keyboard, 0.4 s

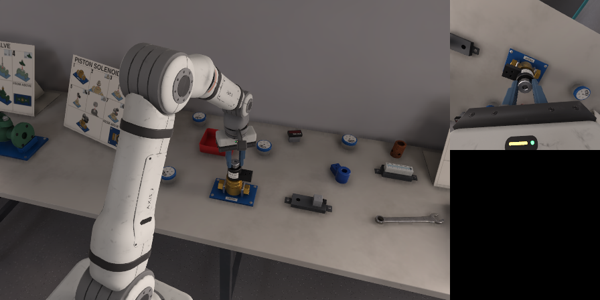R 35 703 729, 0 100 0, -97 0 -23, 28. Base. Camera 849, 0 67 75, 100 -1 0

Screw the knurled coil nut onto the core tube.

> a1 w1 e47 x28
